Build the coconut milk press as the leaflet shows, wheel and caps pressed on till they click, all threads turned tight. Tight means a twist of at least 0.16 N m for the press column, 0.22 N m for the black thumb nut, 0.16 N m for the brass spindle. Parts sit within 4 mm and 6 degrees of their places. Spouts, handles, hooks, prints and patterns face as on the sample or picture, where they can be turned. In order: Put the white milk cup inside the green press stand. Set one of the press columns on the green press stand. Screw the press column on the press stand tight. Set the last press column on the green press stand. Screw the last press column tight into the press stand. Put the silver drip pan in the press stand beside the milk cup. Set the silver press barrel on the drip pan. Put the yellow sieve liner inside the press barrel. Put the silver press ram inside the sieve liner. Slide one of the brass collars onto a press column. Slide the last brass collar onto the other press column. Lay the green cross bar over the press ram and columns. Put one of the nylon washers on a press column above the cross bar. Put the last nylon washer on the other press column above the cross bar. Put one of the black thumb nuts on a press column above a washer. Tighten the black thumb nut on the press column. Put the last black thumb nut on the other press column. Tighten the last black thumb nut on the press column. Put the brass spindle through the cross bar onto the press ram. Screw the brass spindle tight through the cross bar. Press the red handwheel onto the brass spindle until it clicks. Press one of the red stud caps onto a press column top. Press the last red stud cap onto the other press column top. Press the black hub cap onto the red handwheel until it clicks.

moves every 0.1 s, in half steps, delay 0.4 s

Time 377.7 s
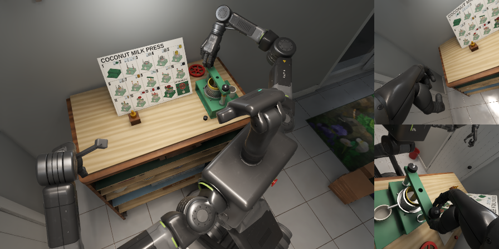C556 R530691473499600500451499413036t515521624i524572626m506572626r490540566l478539559e598655450 L419663323500600500559500419021t517478607i517428608m506457574r490460566l478461560e442663242

R500498500
R500498500500502500500t500505500i500495500m500495500
R500498500500506500500i500494500m500494500
R500498500500514500500t500505500i500494500m500494500
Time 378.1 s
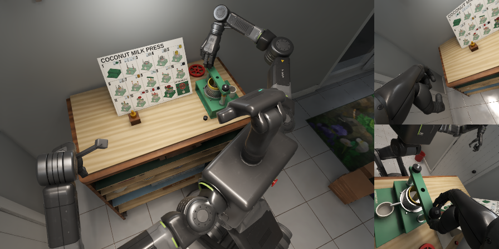C556 R531691472500600500453500412036t515521624i524572626m506572626r490540566l478539559e597655450 L420663323500600500559500419021t517478607i517428608m506457574r490460566l478461560e442663242

R502498501502530501500t500505500i500499500m500499500e528496496
R502500501502550501500t500507498i499496498m500496498
R503500499500576500500t501514496i498492498m499492497r500500497l501501498
R503498499500596500500t503521493i498487496m499488495
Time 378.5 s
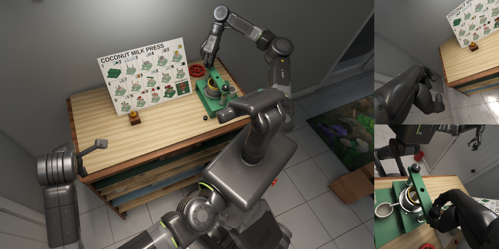C556 R530691472500600500448500415028t515525625i524568626m506568626r490540566l478539559e599656450 L419663323500600500559500419021t517478607i517428608m506457574r490460566l478461560e442663242

R503498499499604502500i498488497r500500497l501501497e585514472
R503498499501606503500i498487497r500500497
R501498498502600501500r500500497l500500498
R500498500500598500500r500500497l500500498
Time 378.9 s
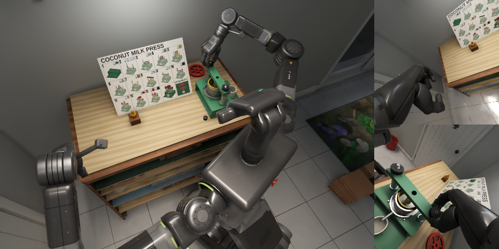C556 R530691472501600501412501453025t514527624i524568625m506567625r490540564l479539558e613657446 L419663323500600500559500419021t517478607i517428608m506457574r490460566l478461560e442663242

R500498500499596502500r500500497l500500498
R500498500500596500500
R500498500500598500500i498487496r500501497l500501498e484474504
R500498500500600500500
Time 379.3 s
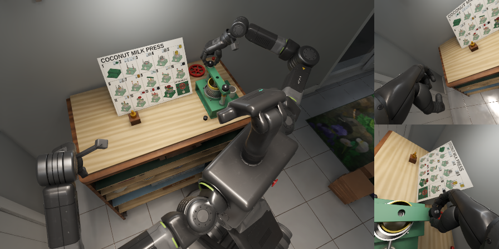C556 R531691472501600500401500517025t515528624i524567626m506567625r490540561l479540555e623660442 L420663322500600500559500419021t517478607i517428608m506457574r490460566l478461560e442663242

R499498502500604500500
R499498502500606500500r499501499l500501498e427444517
R499498502500608500500
R499498502500606500500
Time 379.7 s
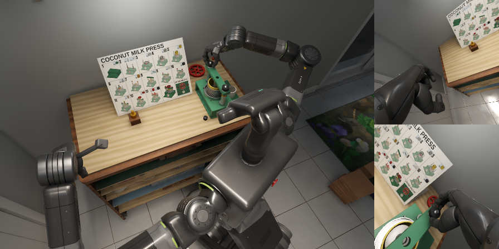C556 R531691472500600500445500584025t515527624i524567626m506567625r491541557l479541553e622656442 L420663322500600500559500419021t517478607i517428608m506457574r490460566l478461560e442663242

R499498502500606500500t502521494i498488497m500492497r500502499e404458508
R499498502500606500500e408460501
R501498503500596500500e420462494
R502498501500580500500e435470491
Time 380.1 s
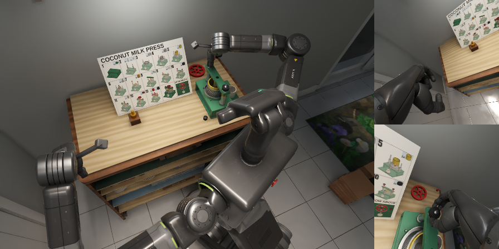C556 R530691472500600500521500598025t515527624i524567625m506566625r490542556l478542551e605645445 L419663322500600500559500419021t517478607i517428608m506457574r490460566l478461560e442663242

R502498501500550500500
R502498501497520501500
hold
R502498501500500500500
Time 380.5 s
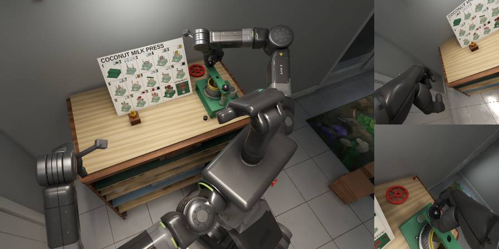C556 R530691472500600501575499567025t514526624i524566626m506566625r490543556l478542551e590639445 L419663322500600500559500419021t517478607i517428608m506457574r490460566l478461560e442663242

R502498501
Rt504518495i499490497m500492497
R502498501499498502500t502508498i499496499m500497499
R502498501499494502500t500499500i500501500m500501500
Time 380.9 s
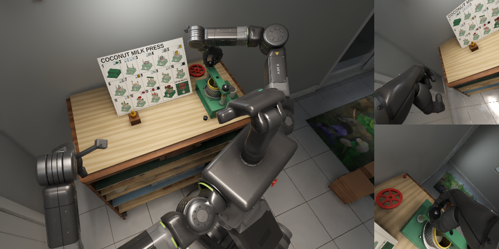C556 R530691472500600500584500554025t514527624i524566626m506566625r490543556l478542551e585637445 L419663323500600500559500419021t517478607i517428608m506457574r490460566l478461560e442663242

R502498501500478500500e514494497
R502498501500462500500t500498500i500502500m500502500
R503498499500436500500t500498500i500502500m500502500
R503498499500410500500t500496500i500504500m500504500e575514499
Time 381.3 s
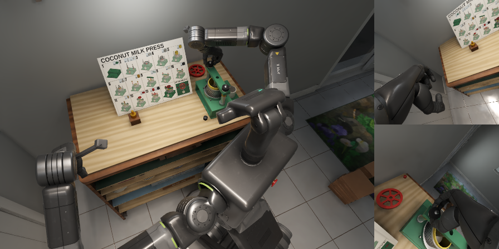C556 R530691472500600500583500556027t514525624i524567626m506567625r490543556l478542551e586637445 L419663322500600500559500419021t517478607i517428608m506457574r490460566l478461560e442663242

R503500499500398500500t500497500m500504500
R503500499500396500500t500499500m500502500r500499502l500499501
R503500499500394500500r500498504l500499504e596554492
R502498501500394500500t501500500r500496505l501498506
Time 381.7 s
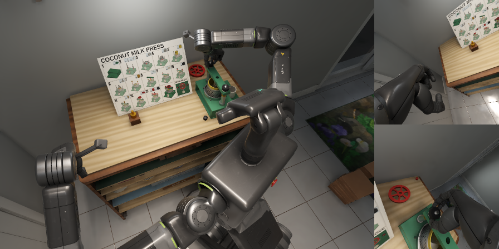C556 R530691472500600500549500587032t514523624i524570626m506570626r490543556l478542551e596638444 L419663323500600500559500419021t517478607i517428608m506457574r490460566l478461560e442663242

R502498501500396500500t501500500m501500500r500498506l500500504
R502500501500398500500r500500504l500500502e563550484
R502500501499402502500r500501503l500500502
R502498501499406502500r500500502
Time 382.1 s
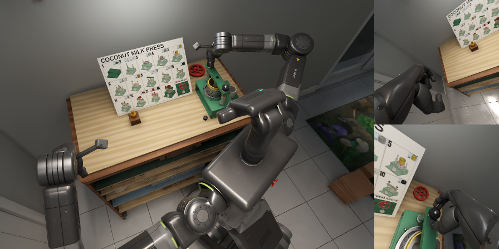C556 R530691472500600500483500598036t514522624i524572626m506572626r490542558l478541553e611646443 L420663322500600500559500419021t517478607i517428608m506457574r490460566l478461560e442663242

R501500503500408500500r500500502
R499500502500408500500r500500502l500500501
R499500502500406500500l500500501
R499500502500402500500
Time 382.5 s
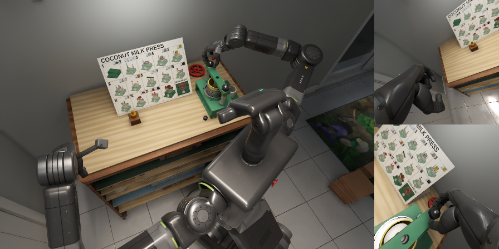C556 R531691472500600500415500553036t515522624i524572626m507572626r490541564l478540557e626658440 L420663322500600500559500419021t517478607i517428608m506457574r490460566l478461560e442663242

R499498502500398500500
R499498502500394500500l501499501
R498498499500396500500
R498500499500408500500e413482520
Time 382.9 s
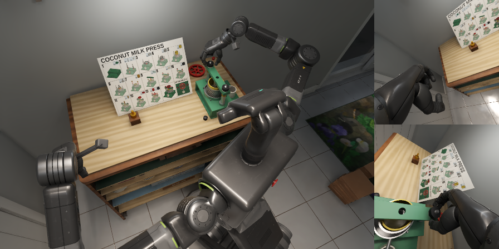C556 R531691472500600500400500495036t515522624i524572626m507572626r490540566l478540558e623658442 L420663323500600500559500419021t517478607i517428608m506457574r490460566l478461560e442663242

R498500499500426500500
R500498500500458500500
hold
hold
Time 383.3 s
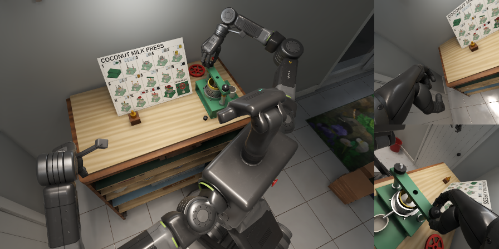C556 R530691472500600500431500428036t515522624i524572626m507572626r490540566l479539559e607656448 L420663323500600500559500419021t517478607i517428608m506457574r490460566l478461560e442663242

Ri500498500m500499500
R501498498503504499500t500505500i500493500m500494500
R501498498503510499500
R503498499500524500500i500493499m500494499
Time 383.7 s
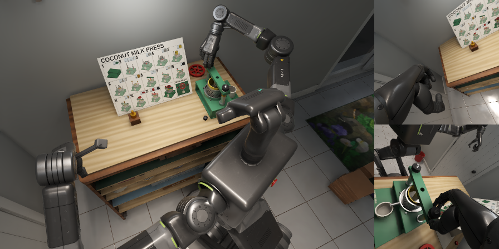C556 R530691473500600500452500412036t515522624i524572626m507572626r490540566l479539559e597654449 L419663323500600500559500419021t517478607i517428608m506457574r490460566l478461560e442663242

R503498499500542500500t500504500i500499499m500500499
R504500500502570501500t501507498i499494498m499495498r500500499
R503500502502594501500t502515496i498491498m499492497r500500497l500500498e589514476
R503498499499604502500t503520494i498487497m499487496l501500497
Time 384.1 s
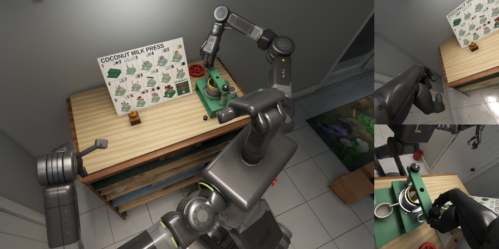C556 R530691472500600500444501417028t515525624i524568626m507568626r490540566l479539559e600654449 L419663322500600500559500419021t517478607i517428608m506457574r490460566l478461560e442663242

R503498499499606502500r500500497
R502498501501602503500i498487496r500500497l501501497e559516475
R502498501501600503500r500500497
R503498499501598503500r500500497l500500498
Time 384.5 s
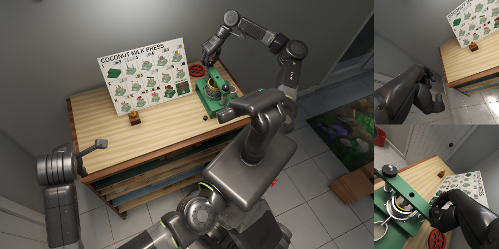C556 R530691472501600501410501456026t515527624i524567626m506568625r490540564l479539558e612656446 L419663323500600500559500419021t517478607i517428608m506457574r490460566l478461560e442663242

R503498499500596500500r500500497l500500498
R502498501500600500500e487474502
R502498501500600500500r500501497l500501498
R503498499500602500500
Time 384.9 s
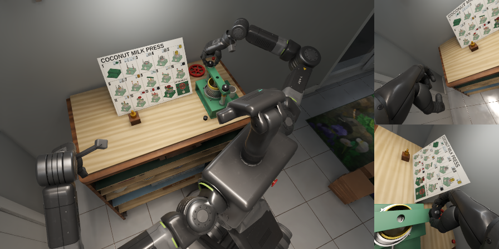C556 R530691472500600500404500529025t515527624i524566626m506568625r490540561l479540555e624659441 L419663322500600500559500419021t517478607i517428608m506457574r490460566l478461560e442663242

R503498499500604500500
R502498501501606498500t501519494m500489496r499501499l500501499e416440515
R502498501501606498500
R503498499500608500500e403450507
